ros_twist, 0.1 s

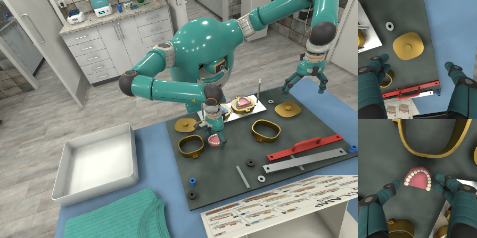R 514 -182 35, 0 0 -100, -100 -9 0, 73, tips 0 -45 145, 12 44 147, -12 44 146. L 529 206 126, 0 -1 -100, 43 90 -1, 116, tips 0 67 145, 12 -66 146, -12 -66 147. Base. Camera 988 -393 686, -71 12 -70, 33 93 -18

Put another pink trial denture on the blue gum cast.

right_twist: {linear: {x: 0.002, y: -0.002, z: -0.005}, angular: {x: 0.00, y: 0.00, z: 0.00}}
right_gripper: {position: 0.073}
right_thumb: {thumb_x: 0.000, thumb_y: 0.000, thumb_z: 0.000}
right_index: {index_x: 0.000, index_y: 0.000, index_z: 0.000}
right_middle: {middle_x: 0.000, middle_y: 0.000, middle_z: 0.000}
left_twist: {linear: {x: 0.000, y: 0.000, z: 0.000}, angular: {x: 0.00, y: 0.00, z: 0.00}}
left_gripper: {position: 0.116}
left_thumb: {thumb_x: 0.000, thumb_y: 0.000, thumb_z: 0.000}
left_index: {index_x: 0.000, index_y: 0.000, index_z: 0.000}
left_middle: {middle_x: 0.000, middle_y: 0.000, middle_z: 0.000}
cmd_vel: {linear: {x: 0.000, y: 0.000}, angular: {z: 0.00}}
